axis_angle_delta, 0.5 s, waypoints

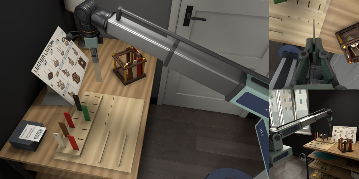R 910 -222 332, 0 1 -100, 29 -96 -1, 3. Base. Camera 604 458 917, 12 -66 -74, -98 -19 1

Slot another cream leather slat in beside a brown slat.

position: -3.7 -22.3 -0.1; rotation: 0.00 -0.01 1.00 18.1; gripper: 0.0
